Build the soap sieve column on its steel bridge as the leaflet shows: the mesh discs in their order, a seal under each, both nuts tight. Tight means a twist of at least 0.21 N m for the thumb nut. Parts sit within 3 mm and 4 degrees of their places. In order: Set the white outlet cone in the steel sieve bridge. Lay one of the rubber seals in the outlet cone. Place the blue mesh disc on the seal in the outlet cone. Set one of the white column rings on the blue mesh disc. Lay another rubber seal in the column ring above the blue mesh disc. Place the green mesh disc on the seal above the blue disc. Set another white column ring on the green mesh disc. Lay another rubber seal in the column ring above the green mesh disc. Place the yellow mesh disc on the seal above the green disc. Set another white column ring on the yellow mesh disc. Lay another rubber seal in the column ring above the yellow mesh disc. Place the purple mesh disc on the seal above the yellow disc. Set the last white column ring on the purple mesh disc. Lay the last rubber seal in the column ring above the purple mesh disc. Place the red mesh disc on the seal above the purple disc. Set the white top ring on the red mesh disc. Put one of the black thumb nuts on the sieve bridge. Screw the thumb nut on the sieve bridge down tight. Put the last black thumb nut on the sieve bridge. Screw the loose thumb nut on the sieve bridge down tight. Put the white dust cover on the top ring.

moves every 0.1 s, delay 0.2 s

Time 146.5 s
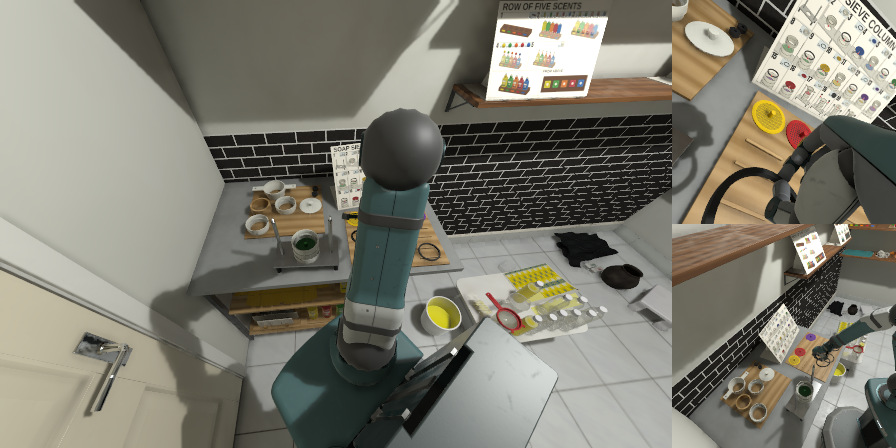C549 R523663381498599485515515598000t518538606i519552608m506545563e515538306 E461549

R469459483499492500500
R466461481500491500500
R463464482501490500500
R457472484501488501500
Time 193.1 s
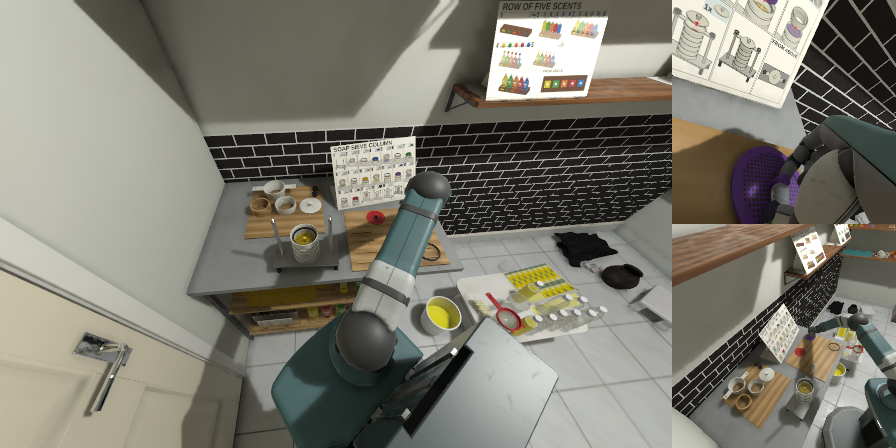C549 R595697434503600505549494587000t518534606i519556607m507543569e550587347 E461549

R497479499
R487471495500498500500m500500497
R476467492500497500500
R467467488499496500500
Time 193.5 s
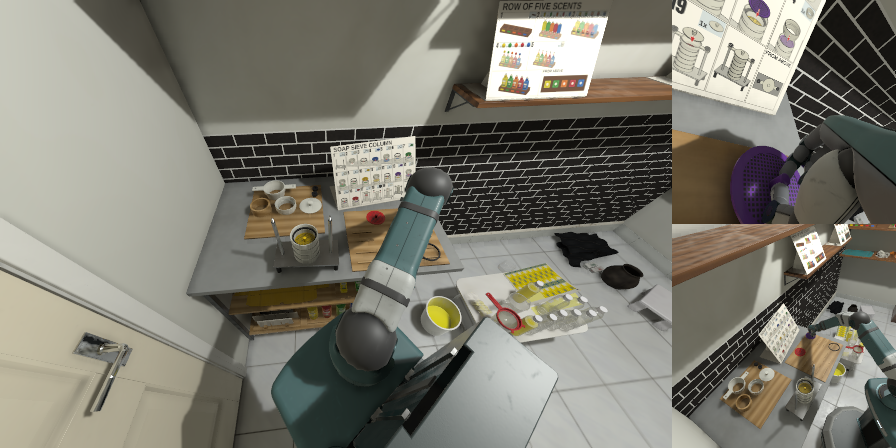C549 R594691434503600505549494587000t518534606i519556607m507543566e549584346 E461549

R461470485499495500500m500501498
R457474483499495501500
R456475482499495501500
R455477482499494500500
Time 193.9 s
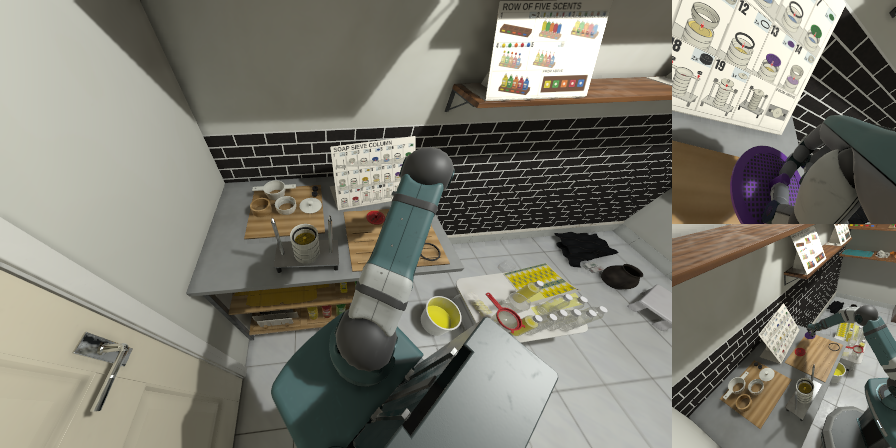C549 R579677428503600505543494590001t518534606i519556607m507544563e542569340 E461549

R454478482500493500500
R453479483500493500500
R452480483499493501500
R452480483499493501500
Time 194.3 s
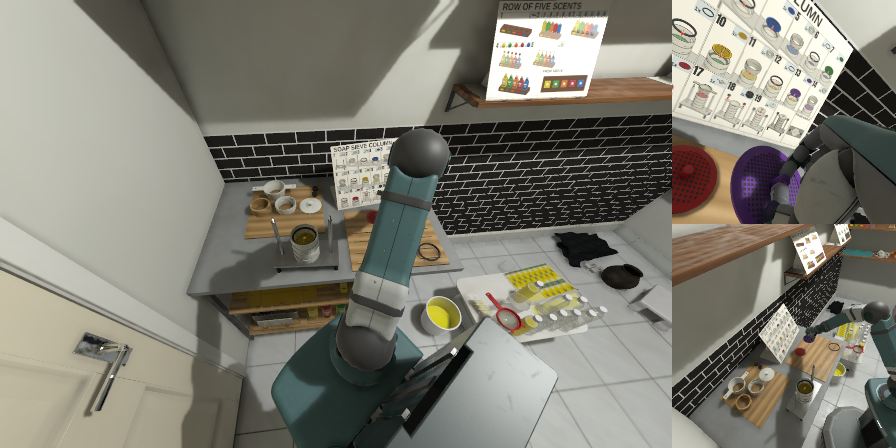C549 R560667420503600506534493594001t518534606i519556607m507544563e532555332 E461549

R451480484499492501500
R451481485499491500500
R451480486499491500500
R451480486499491501500
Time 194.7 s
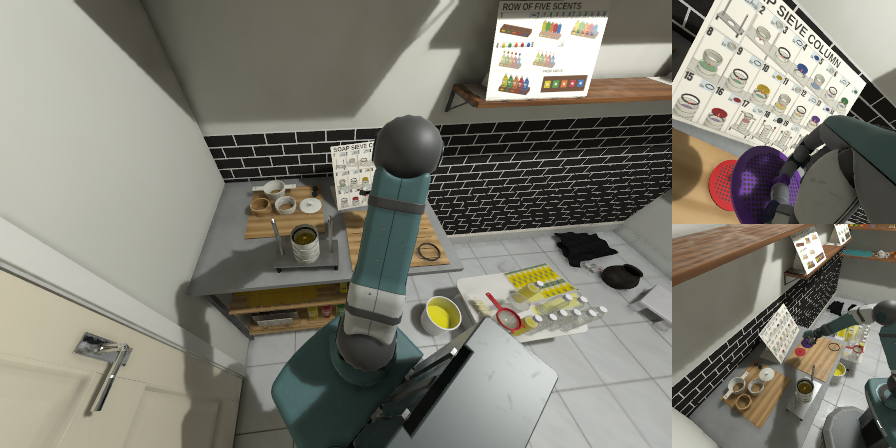C549 R540658413502600506523494597001t518534606i519556607m507544563e523546322 E461549

R450480486499491501500
R449480486498490501500
R449481487498489501500
R448483486498489500500
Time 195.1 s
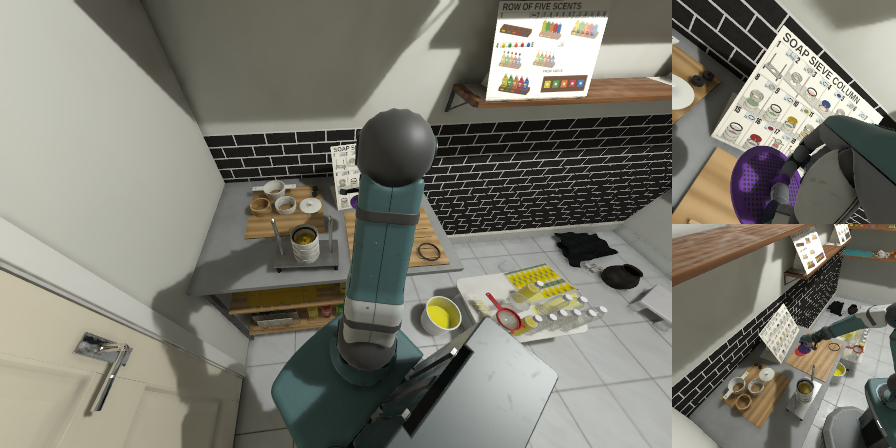C549 R521650407501600505510495599001t518534606i519556607m507544563e515540312 E461549

R448485485499489500500
R448487484499489501500
R448488482499488501500
R450492477500488500500
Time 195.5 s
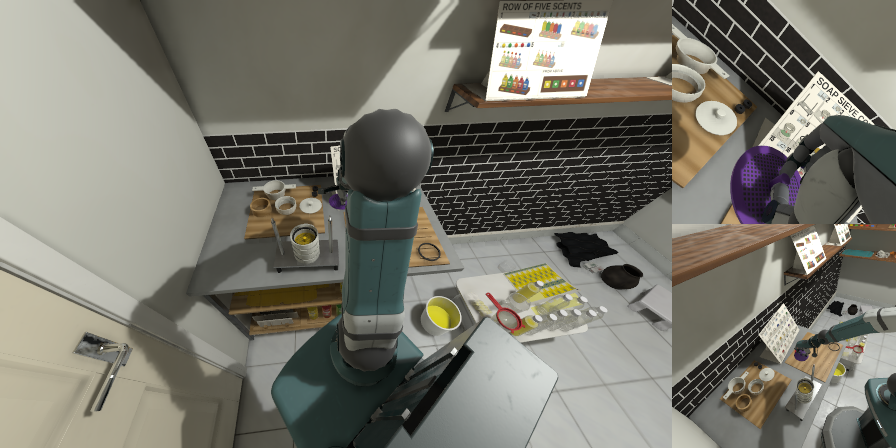C549 R500643400500600504493496600001t518534606i519556607m507544563e510536302 E461549

R453498470500488501500
R458505464501489501500
R464510460501490501500
R471515462501491501500
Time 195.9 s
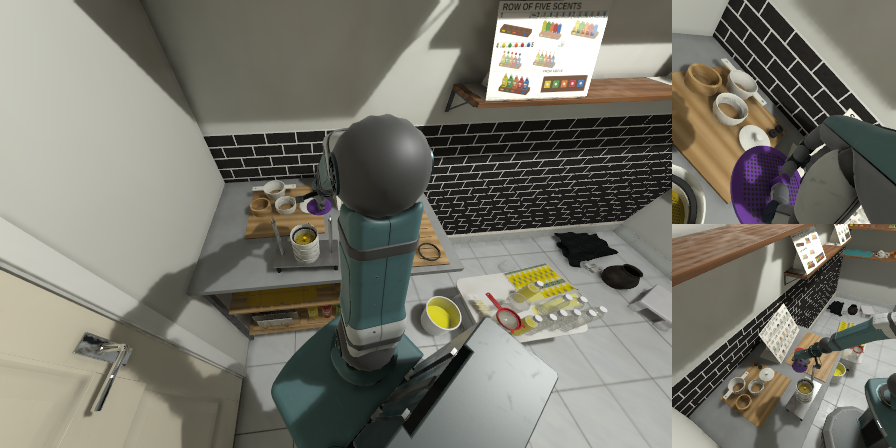C549 R481640390500600504476496597001t518534606i519556607m507544563e507534294 E461549

R477518469501492501500
R484519480501495501500
R490517489
R495511495500499501500
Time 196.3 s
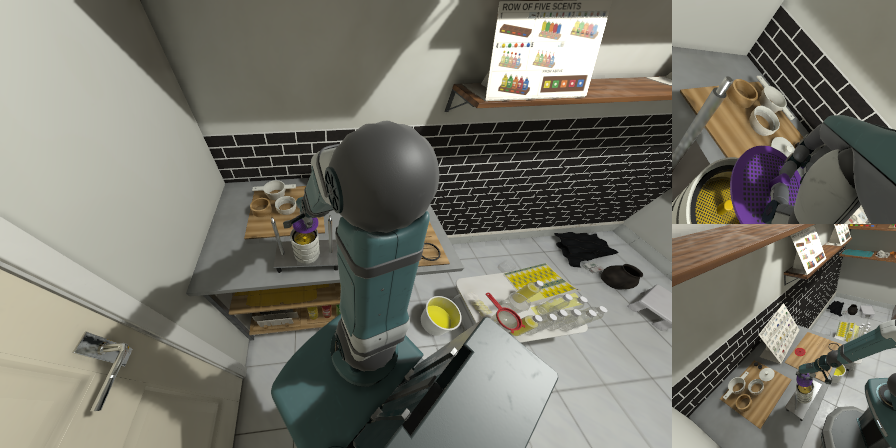C549 R470647376498600507464493593001t518534606i519556607m507544563e507533289 E461549

hold
hold
hold
R500506500498500499500
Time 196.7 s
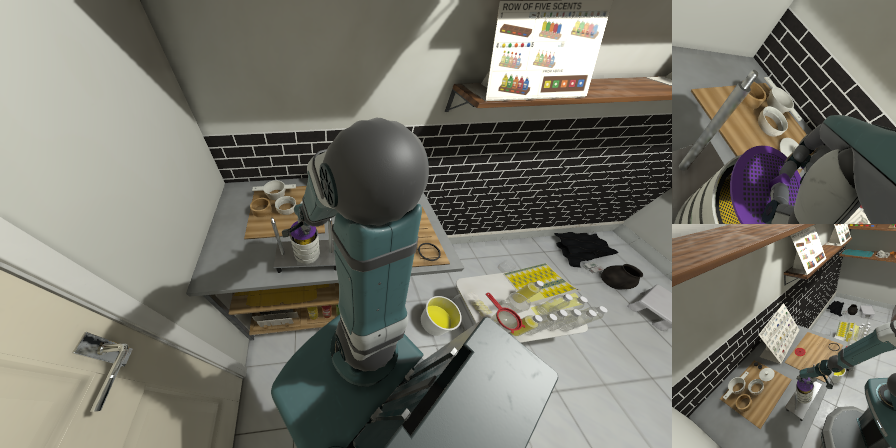C549 R469651374497600507463493593001t518534606i519556607m507544563e505534291 E461549

R501511499498499498500
R501512500
R501510500499500500500
R500507499
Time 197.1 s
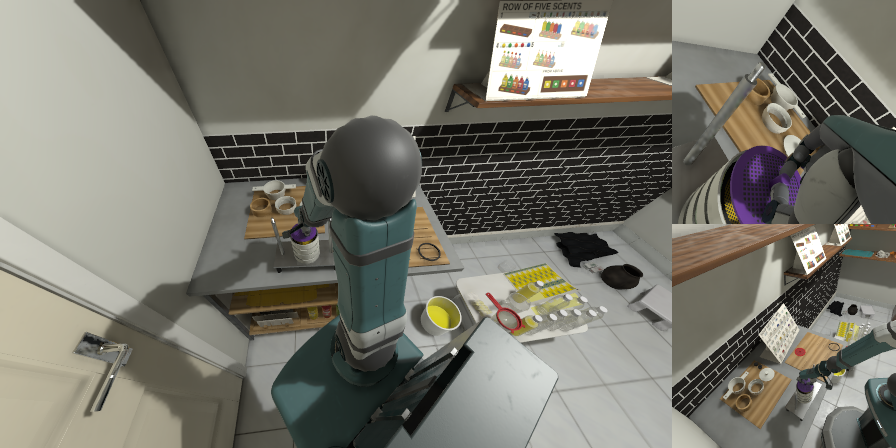C549 R469654373499600505462495592001t518534606i519556607m507544563e505534293 E461549

R500505500500500500500
R500505500
R500505500
R500506500
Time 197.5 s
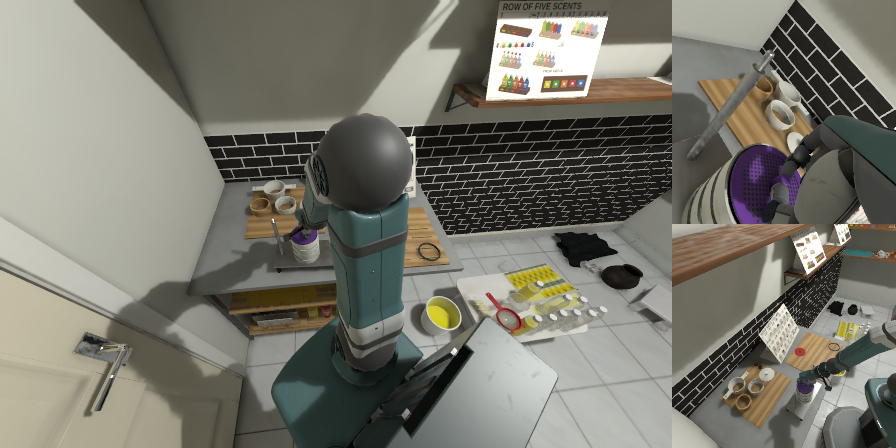C549 R469657373499600504462495593001t518534606i519556607m507544563e503535297 E461549

R500505500
R500503500
hold
hold
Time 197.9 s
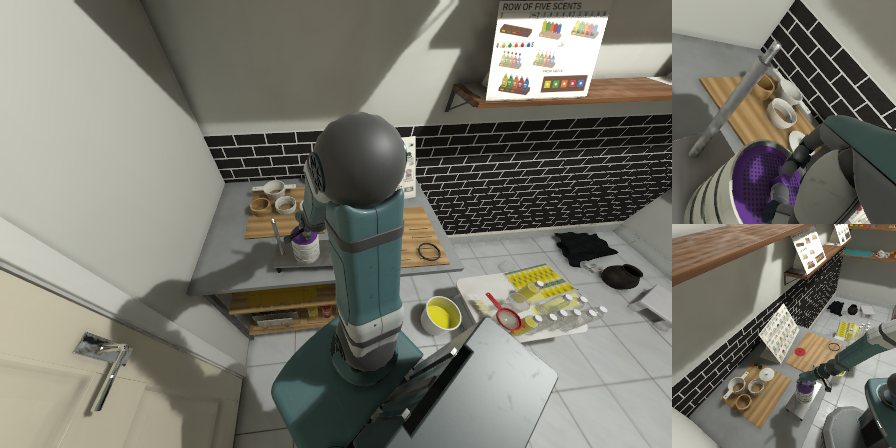C549 R469659373499600504462495593001t518534606i519556608m507544563e503536299 E461549

hold
Rt500503499i501496498
Rt500500499i500499500
Rt500498500i500502500
Rt500496501i499504500
Rt500494499i499510500m500499503
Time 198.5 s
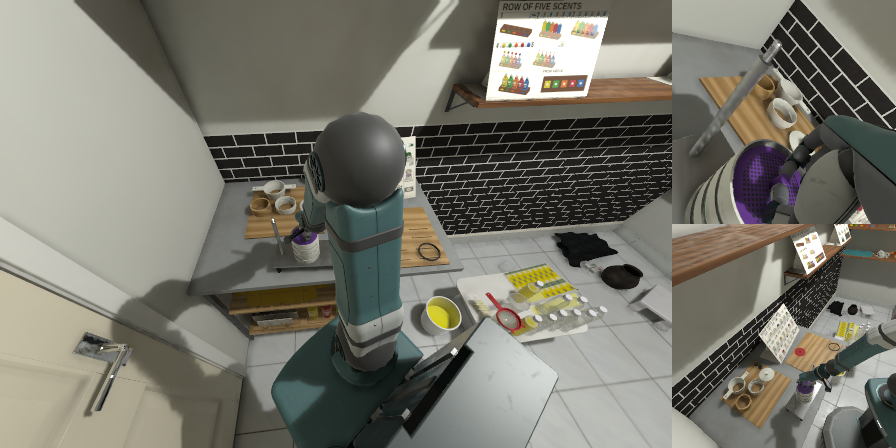C549 R469659373499600504462495593002t518534606i519557608m507544563e502536299 E461549

Rt499492500i499510500m500499506
Rt499497500i499506500m499499509
hold
R500496500m500501505
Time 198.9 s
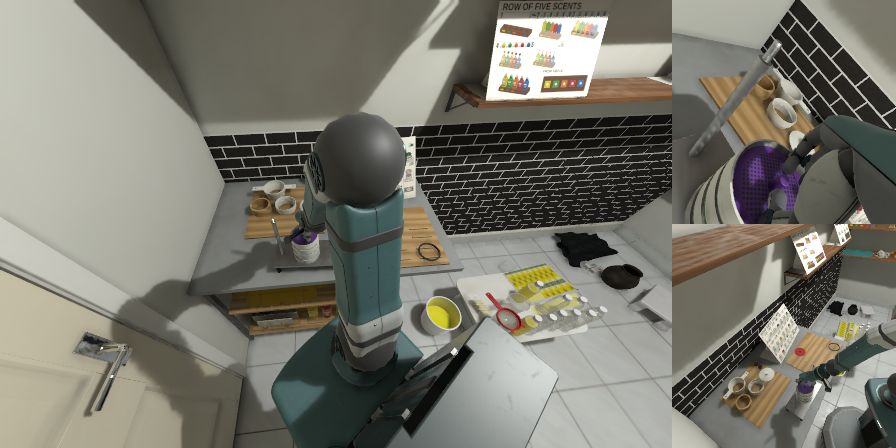C549 R469659373499600504462495593013t518527606i517566608m507543567e502536299 E461549

R500489500t500501500m500501503
R500483500
R500483500
R500487500m500500501
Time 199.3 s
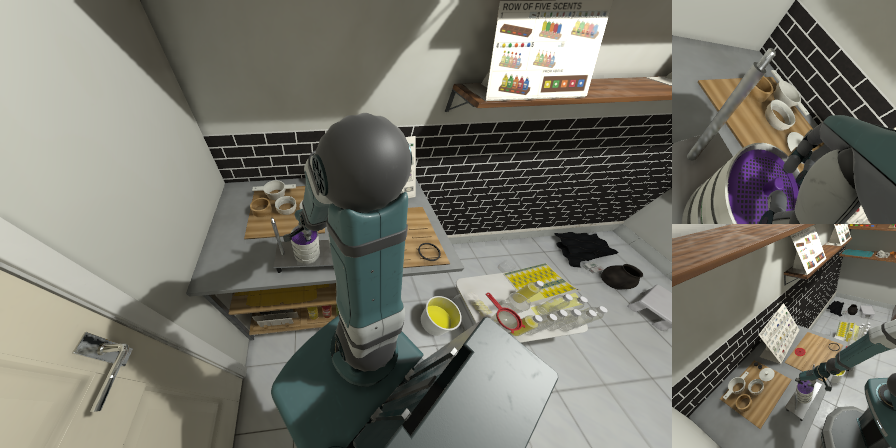C549 R469656373499600504462495593013t517527606i517567608m506544573e503535297 E461549

R500494500
hold
hold
R498491504t499493500i499506500
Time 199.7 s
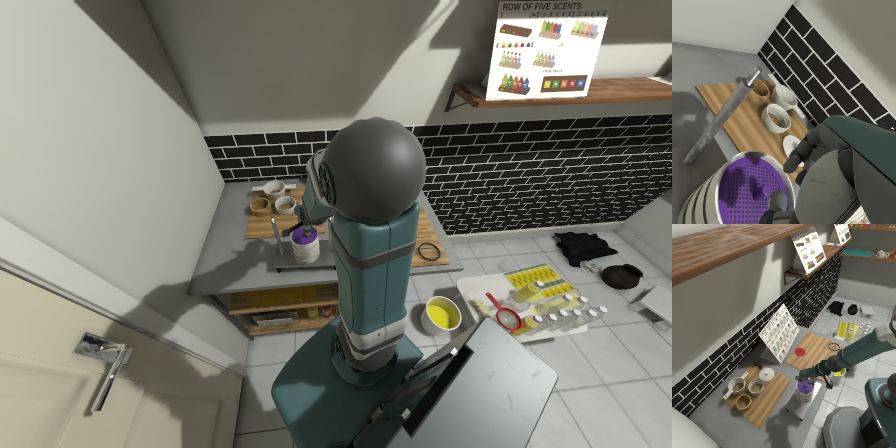C549 R469652373499600505462495593012t517528606i517567608m506544574e505534292 E461549

R496483510t498486505i498517507
R491484521499500500500t499482514i497525517
R485490534t499474517i499530515
R480498543498499499500t499474512
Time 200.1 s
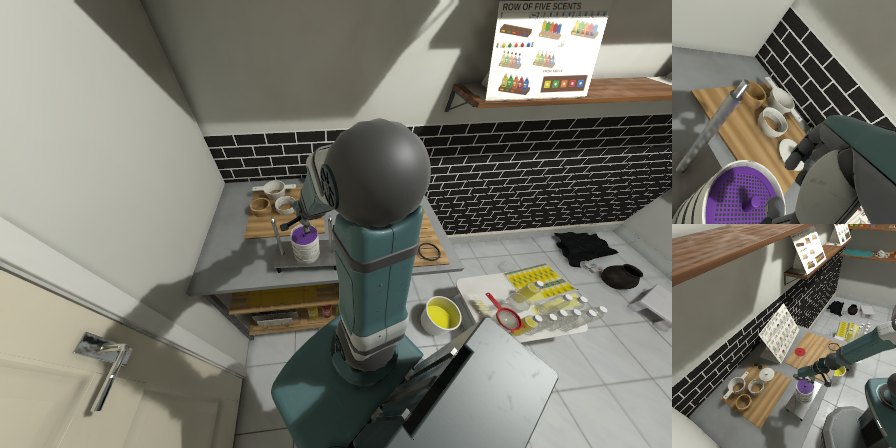C549 R468647376499600504462496593026t516519609i516577612m506544574e506534291 E461549

R479504545t502480504
R479510544t500490499i501505499
R479515544t499495499
R479519544
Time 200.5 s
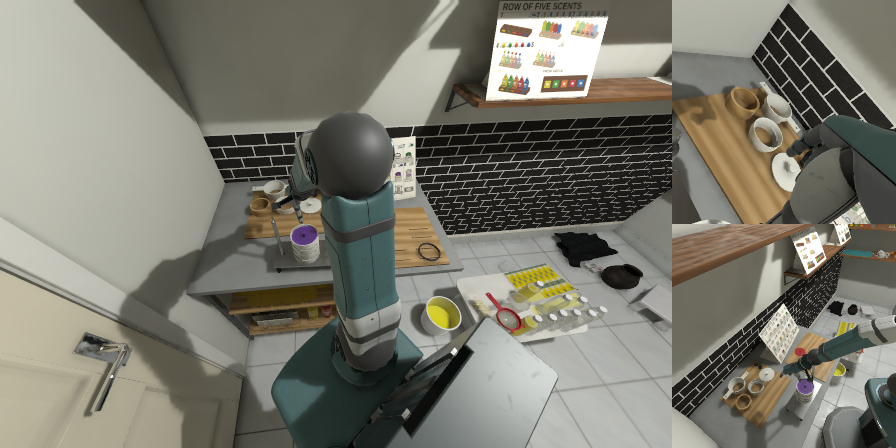C549 R459647394500600502461499592067t516491624i515603624m506544574e500537304 E461549

R480522543500500500500
R481523542
R480523542t501500500
R480523541
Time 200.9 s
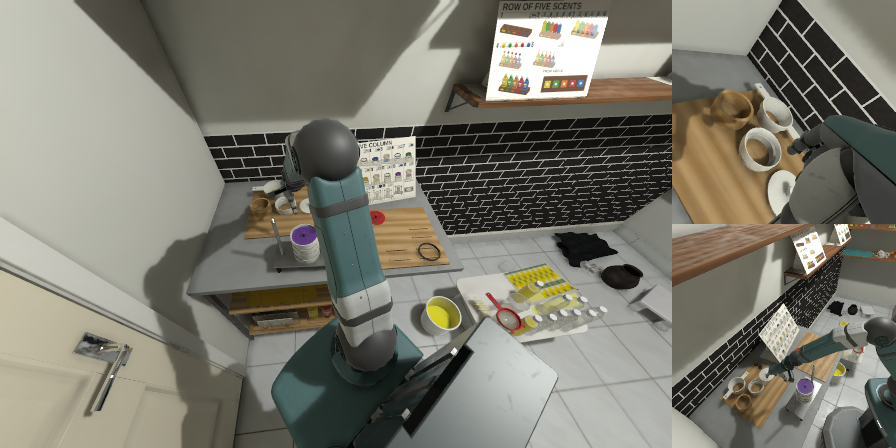C549 R451655413500600500461500592072t515488623i516606624m506544574e493547322 E461549

R480523541
R481524541501500500500
R482526540500500500500
R484526534
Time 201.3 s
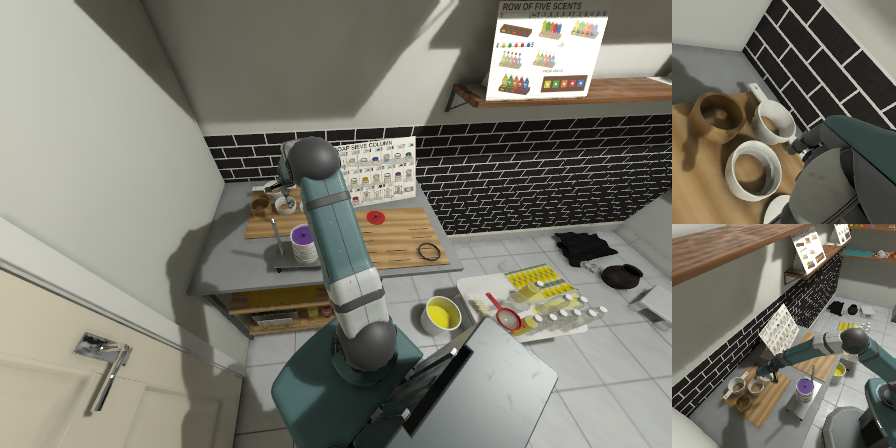C549 R442665431500600500461500592072t515488623i516606624m506544574e486561337 E461549

R487525526
R492522516
R496518508
R498510503
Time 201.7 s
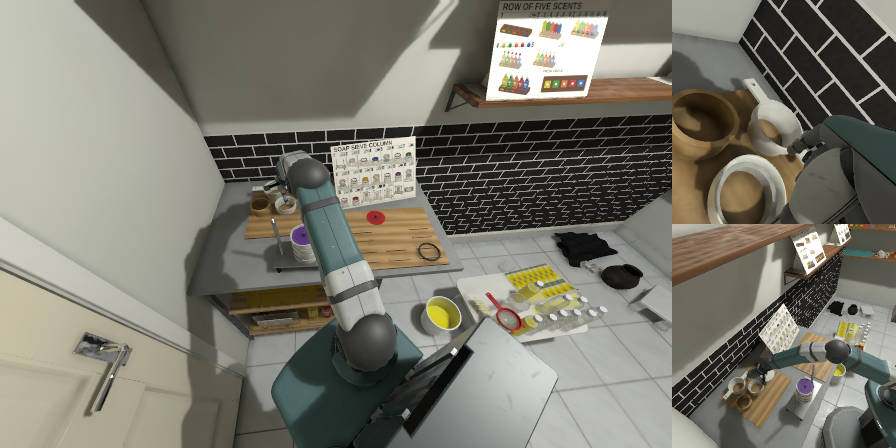C549 R436676444500600499461501592072t516488623i516606624m506544574e481579348 E461549

hold
hold
hold
hold
hold
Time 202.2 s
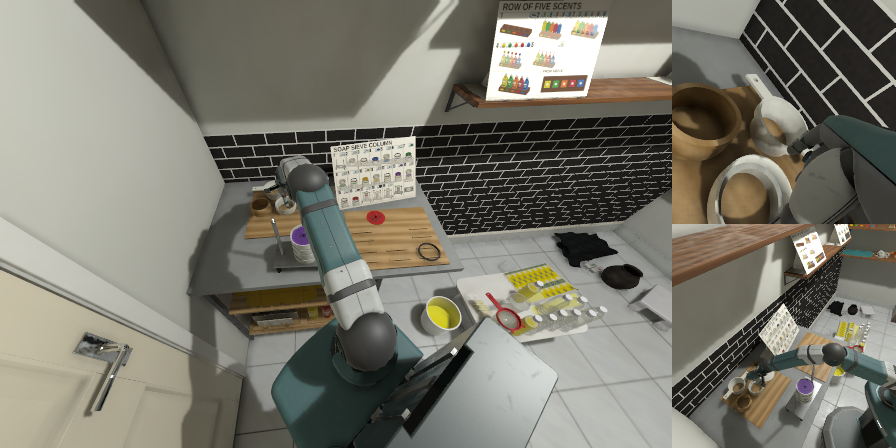C549 R435680446500600500461500592072t516488623i516606624m506544574e480584350 E461549

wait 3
R500509500
R500518500
R500521501
R500517501
R500510500
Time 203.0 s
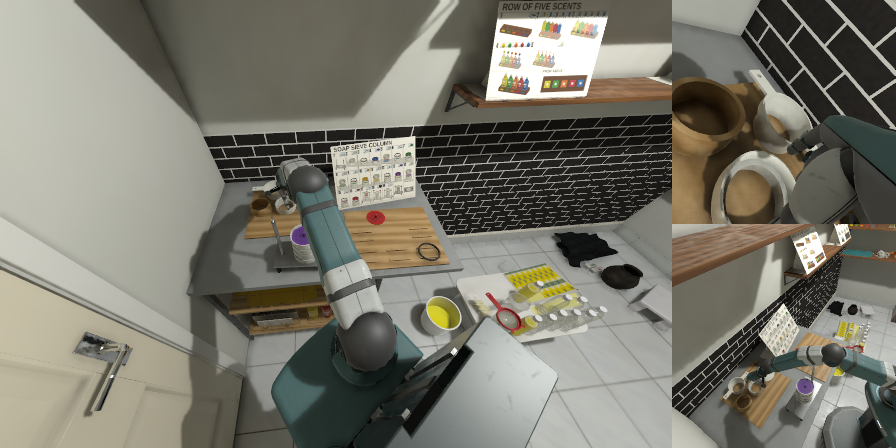C549 R435684446500600500461500592072t516488623i516606624m506544574e480586351 E461549

hold
hold
hold
hold
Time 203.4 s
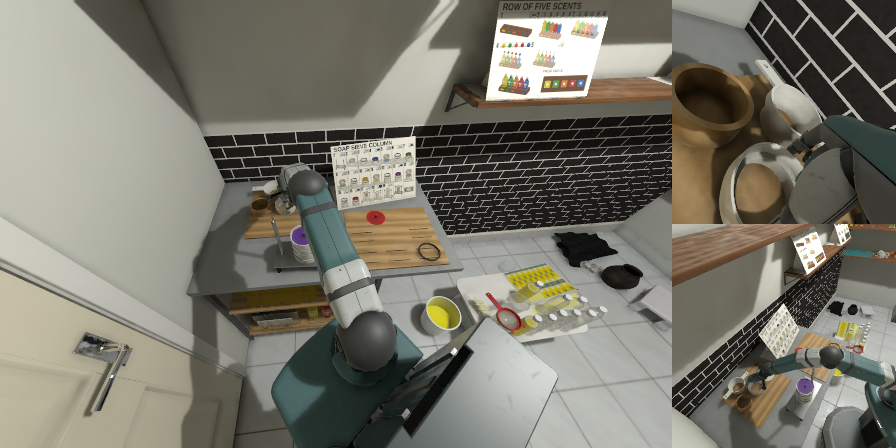C549 R435689446500600500461500592072t516487623i516606624m506544574e479590352 E461549

hold
Rt500516501i500483500
Rt500517500i500482499
Rt500513500i500488500
Rt499506502i500491504m500500499
Rt499507503i500484507m500500497
Rt499513504i500479506
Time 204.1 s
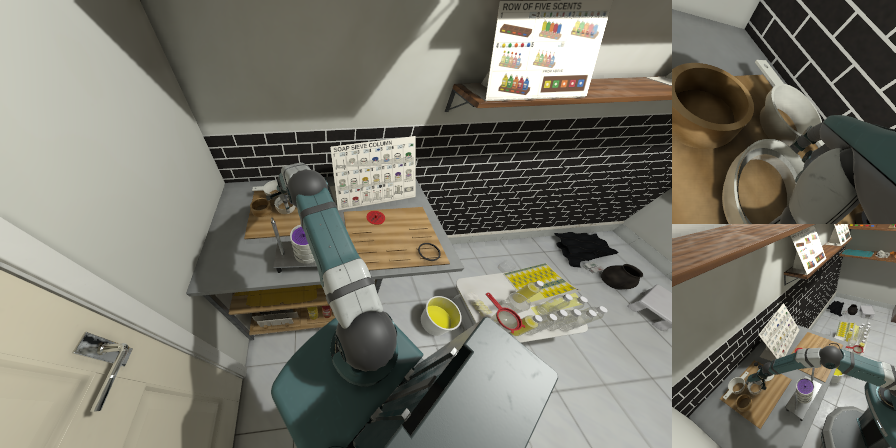C549 R435689446500600500461500592064t516495623i515604621m506544574e479590352 E461549

Rt500516503i500482503m500500497
Rt500518503m500500497
Rm500500497
hold
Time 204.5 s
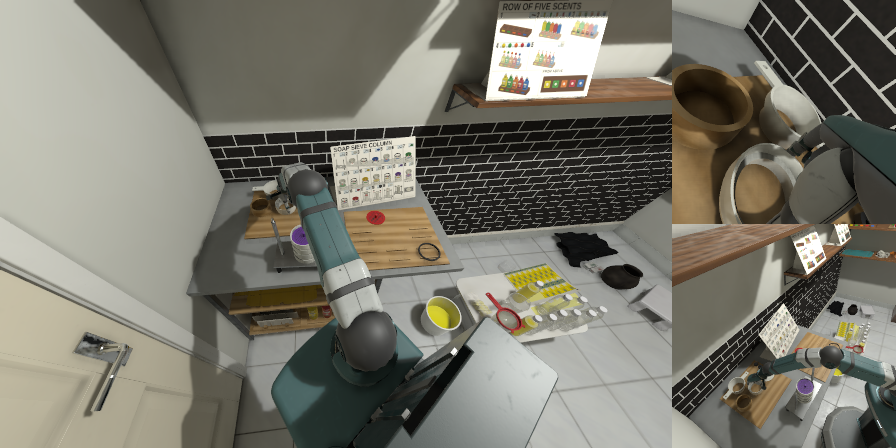C549 R435688446500600500461500592067t515490624i515601625m506544571e479589352 E461549

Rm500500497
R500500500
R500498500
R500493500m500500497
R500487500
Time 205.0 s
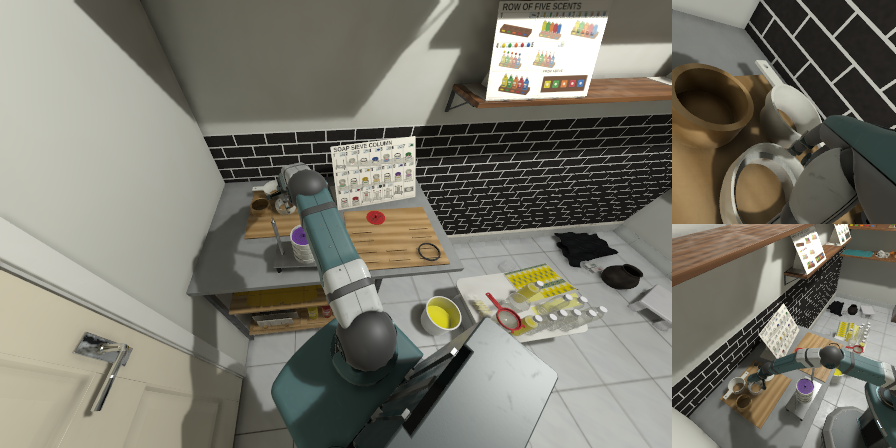C549 R435688446500600500461500592067t515491624i515601625m506544567e479589352 E461549

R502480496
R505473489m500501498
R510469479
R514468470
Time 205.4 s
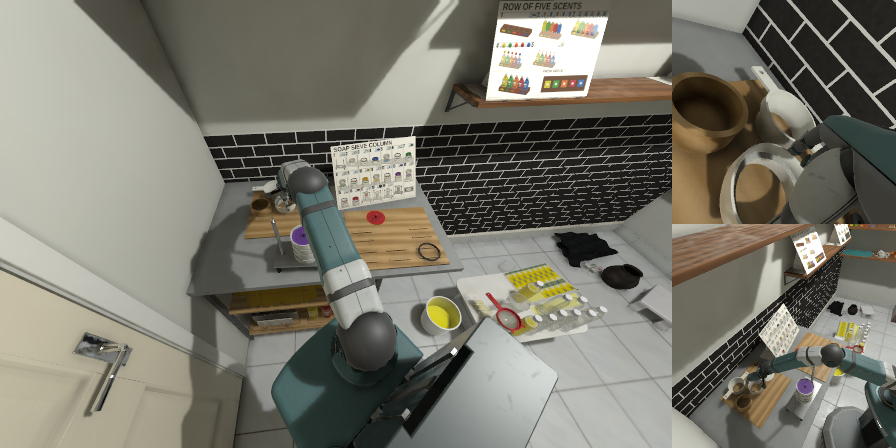C549 R436683445500600500461500592067t515491624i515601625m506544564e480585350 E461549

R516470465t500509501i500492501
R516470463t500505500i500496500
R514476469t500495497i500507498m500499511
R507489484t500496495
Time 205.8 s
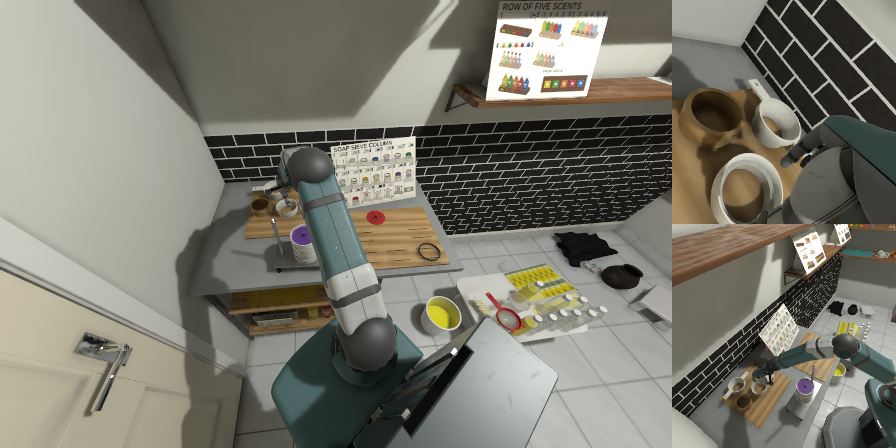C549 R441670434500600501461499592042t515508627i515585627m506545563e484568341 E461549

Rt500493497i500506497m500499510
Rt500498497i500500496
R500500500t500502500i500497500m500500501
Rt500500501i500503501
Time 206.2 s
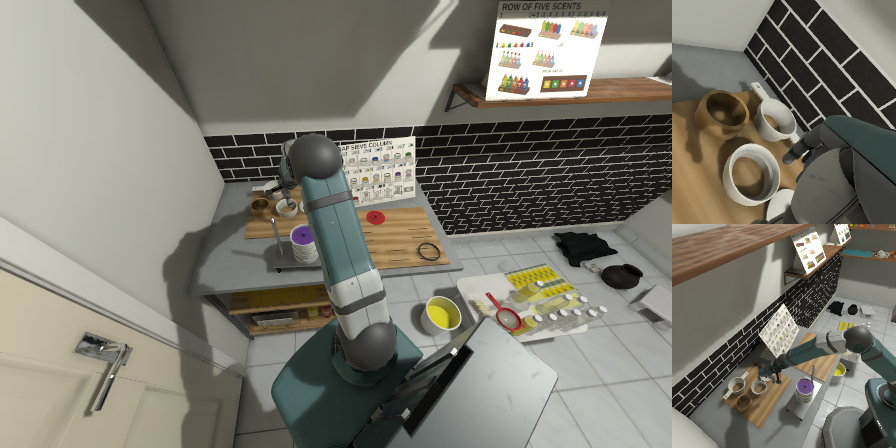C549 R445664425500600501461499592046t515506623i515590625m506544573e487559335 E461549

R498499504t500486501i500512502
R496497509t500482500i500514500
R493506517
R489520525i500506498
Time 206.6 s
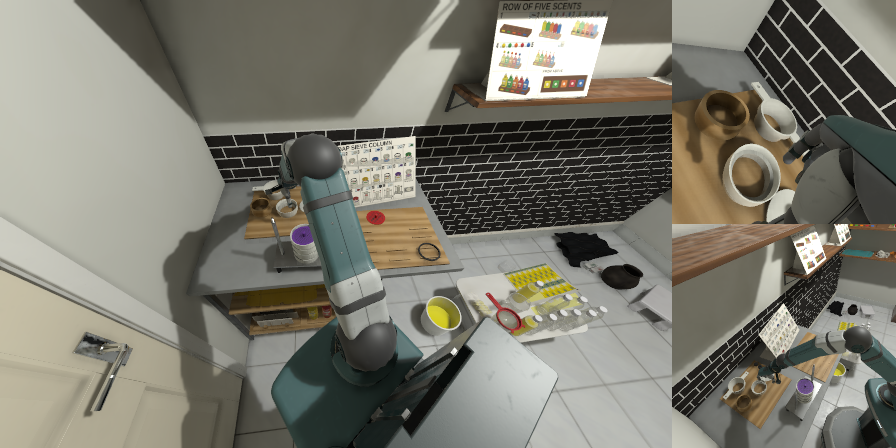C549 R444664426500600500461500592051t515502624i515593625m506543574e487560335 E461549

R488529528
R488529525
R492525517
R496521510
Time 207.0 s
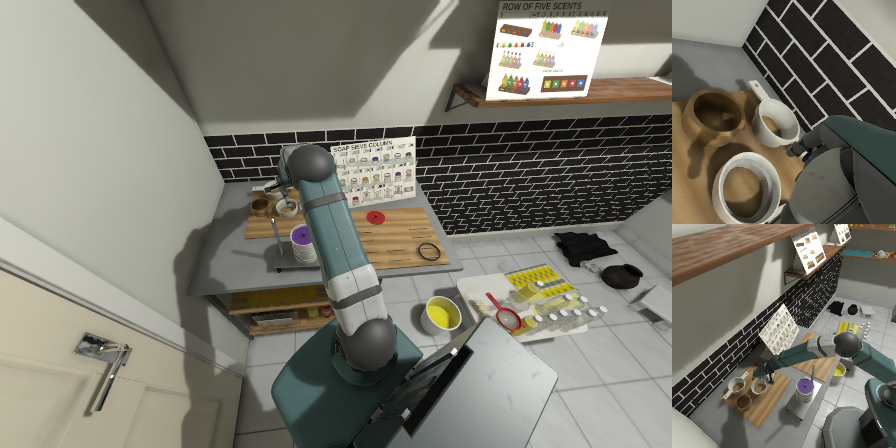C549 R440671435500600499461501592070t515488623i515602625m506543574e484570342 E461549

R498513505
hold
hold
hold
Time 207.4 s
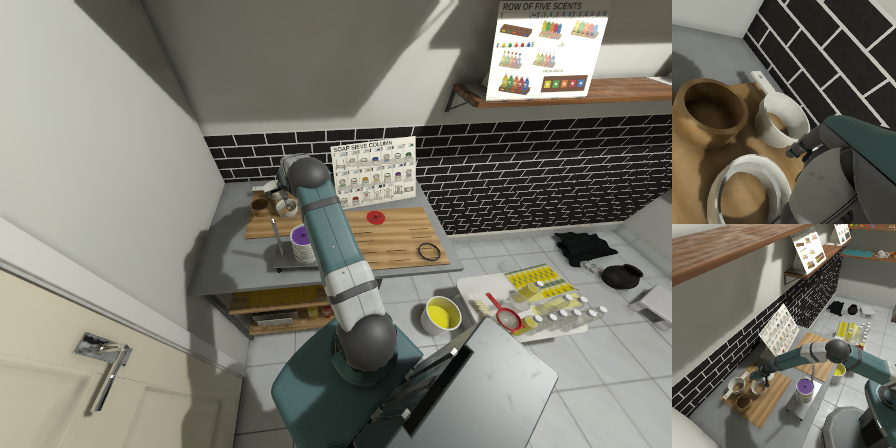C549 R438680441500600500461500592070t515488623i515601625m506543574e481579347 E461549

hold
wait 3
R500502500
R500510500
R500518500
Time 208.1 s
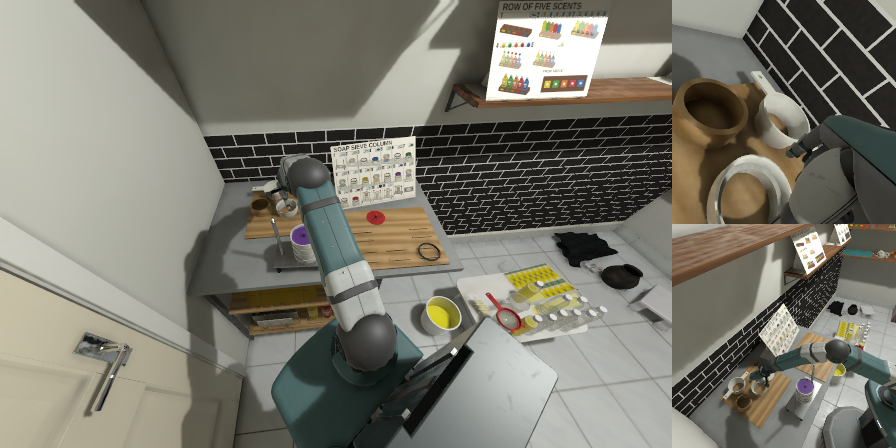C549 R438680441500600500461500592070t515488623i515601625m506543574e481579348 E461549

R500520501
R500517500
R500510500
R500504500i500505498
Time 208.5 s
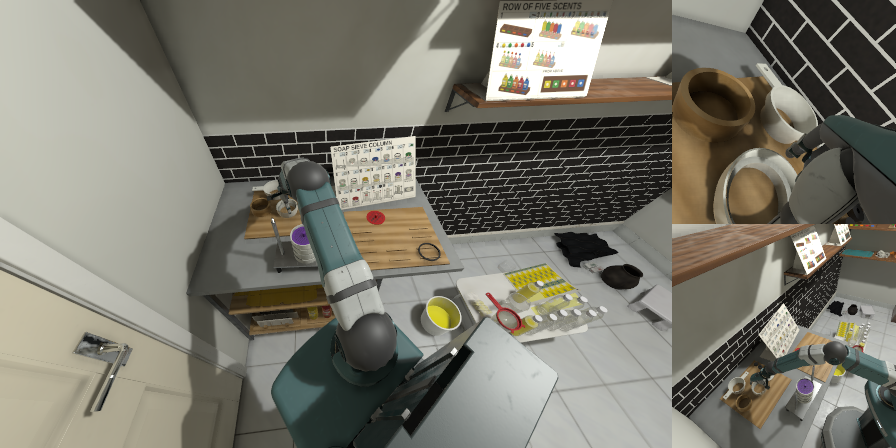C549 R438686441500600500461500592070t515488623i515601625m506543574e481583349 E461549

hold
Ri500505498
hold
Rt500502501i501505498
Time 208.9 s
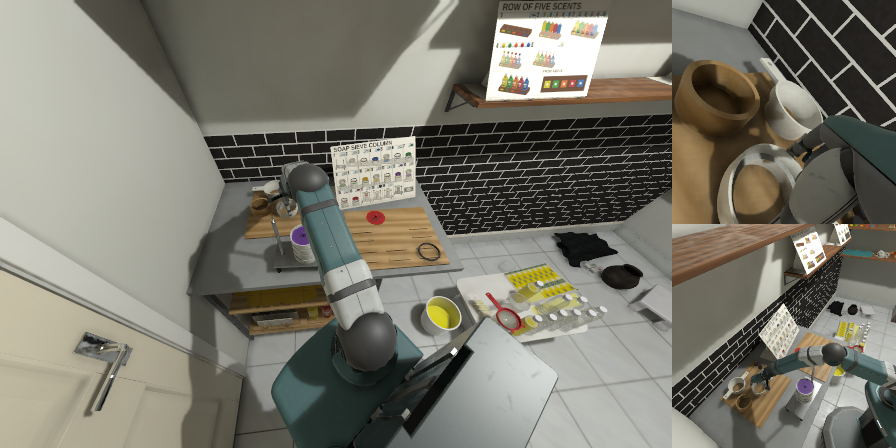C549 R438688441500600500461500592072t515487623i515603625m506543574e480584350 E461549

Rt500508502i500499500
Rt500513503i500492502m500500499
Rt500518504i500487503m500500497
Rt500520504i500485503
Rt500518505i500488503m500500497
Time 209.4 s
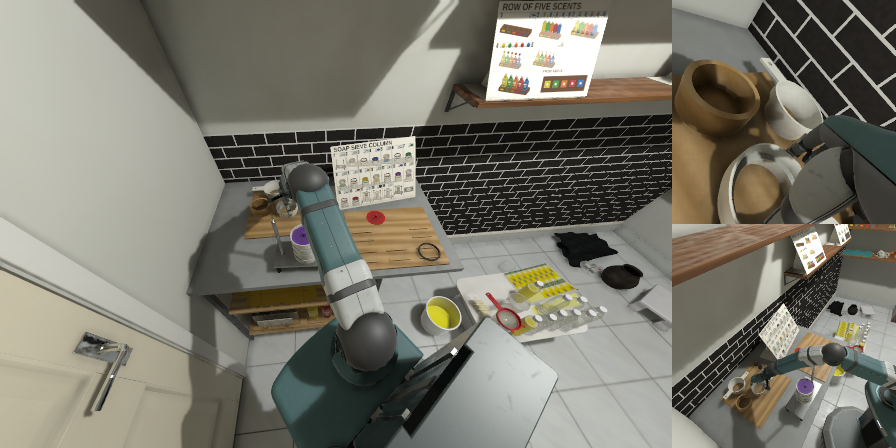C549 R438688441500600500461500592070t515487622i515602625m506543574e480584350 E461549

Rt500512504i500495501m500500497
Rm500500497
hold
hold
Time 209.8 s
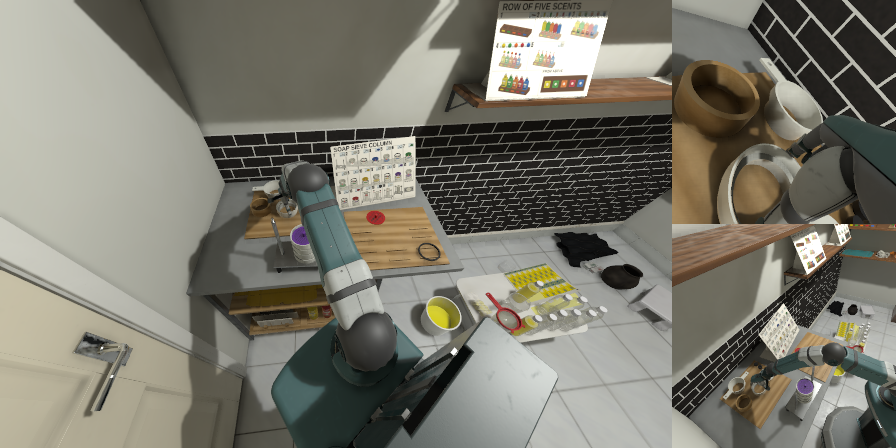C549 R438688441500600500461500592070t515488622i515601625m506544570e480584350 E461549

R500500500
R500497500
R500490500
R501482498
R504475491i500496501
R508469482t500504501i500501500
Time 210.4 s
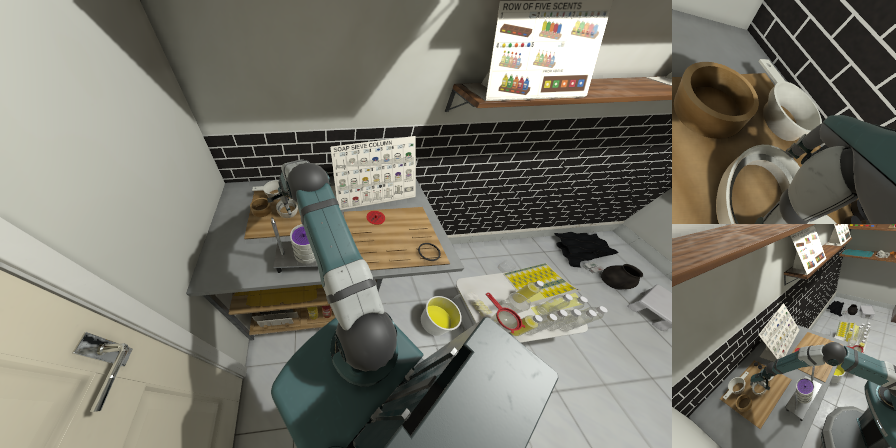C549 R438686441500600500461500592066t515490623i515599626m506543568e481583349 E461549

R512465472t500503501i500501500m500501499
R512472472t500502498i500500498m500500506
R507486485t500503497i500497498
Ri500497496
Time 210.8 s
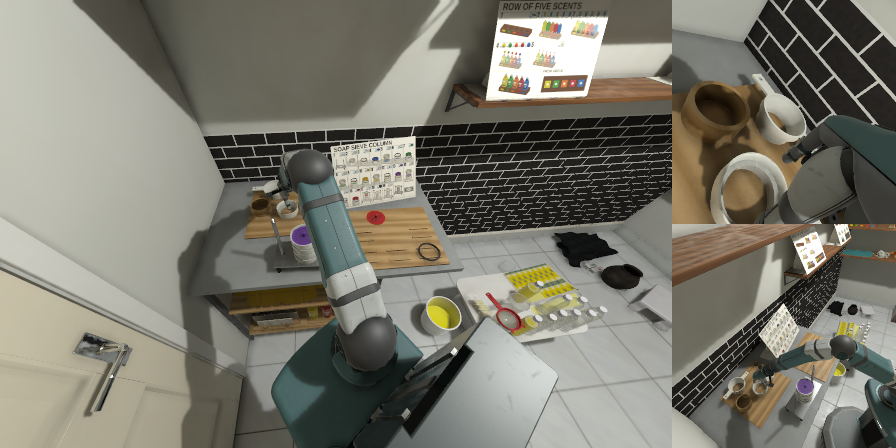C549 R441674434500600501461499592052t515501626i515593627m506544568e484569342 E461549

Rt500501498i500501499
Rt500507500i500493500m500500499
Rt500499500i500500499m499500500
R498500504t500487501i500511500m500500501
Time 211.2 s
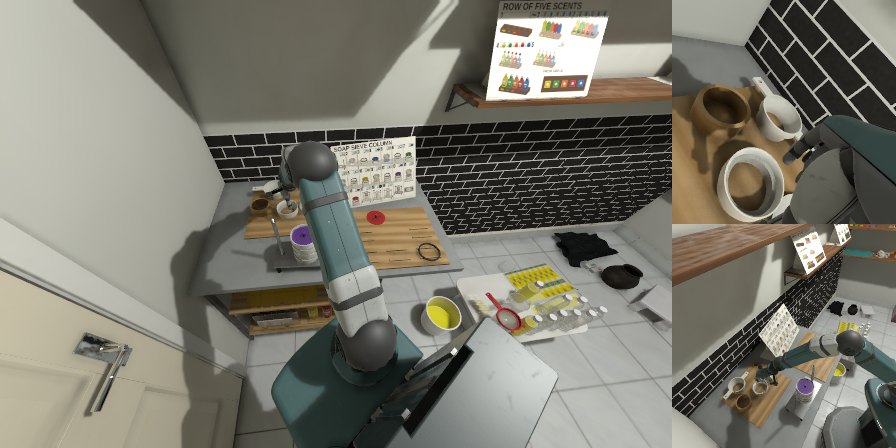C549 R443670430500600500461500592047t515504624i515589625m506543574e485565339 E461549

R496499509t500483500i500517500m500500501
R494507514t500486499
R491519520t500493498i500507498
R492524518t500496499i500503499
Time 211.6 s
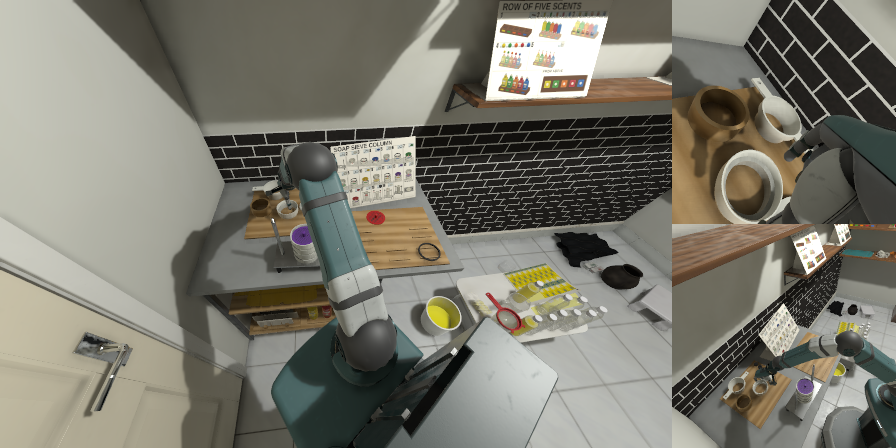C549 R442670432500600500461500592061t515495625i515599625m506543575e484566340 E461549

R495521511
R498512504i500501500
hold
hold
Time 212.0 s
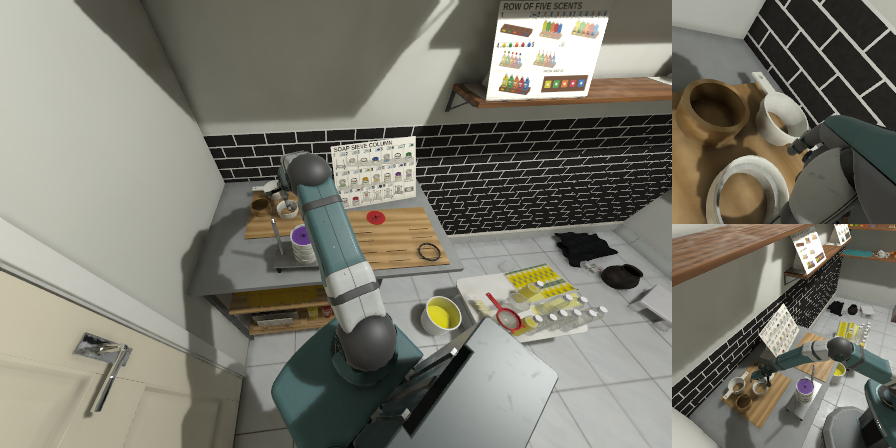C549 R439679438500600500461501592072t515488623i515605624m506543575e482576346 E461549

hold
R500509500
R500519500
R500521500
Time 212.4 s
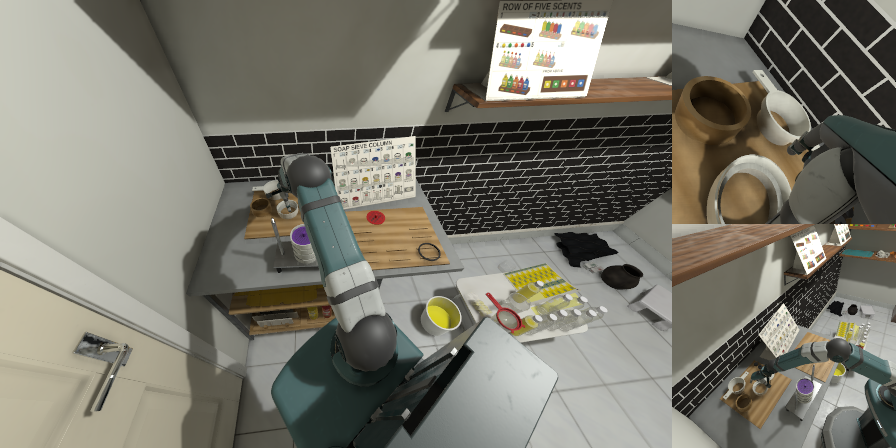C549 R439680439500600500461500592072t515488623i515606624m506543575e482577347 E461549

R500518500
R500509500
R500503500
R500500500
